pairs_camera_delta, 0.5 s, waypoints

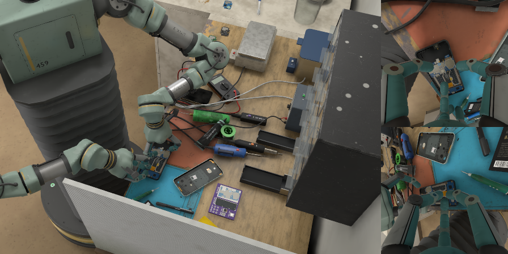R -153 139 1366, 62 24 75, -70 59 39, 8, tips 0 -12 146, 10 6 147, -10 6 147. L -100 76 1442, 9 60 80, 97 12 -20, 48, tips 0 33 136, 27 -16 133, -27 -16 134. Base. Camera 1259, 1 -58 -82

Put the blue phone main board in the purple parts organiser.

R: position x=+0 y=+0 z=+0 grip=+1 thumb thumb_x=+0 thumb_y=+0 thumb_z=+0 index index_x=+0 index_y=+0 index_z=+0 middle middle_x=+0 middle_y=+0 middle_z=-1 | L: position x=+2 y=+7 z=+4 rotation rx=-0.6 ry=+6.2 rz=+4.9 grip=+2 thumb thumb_x=+0 thumb_y=+0 thumb_z=-2 index index_x=+1 index_y=-1 index_z=+0 middle middle_x=-1 middle_y=+0 middle_z=-1 | base forward=+0 left=+0 turn_left=+0.0
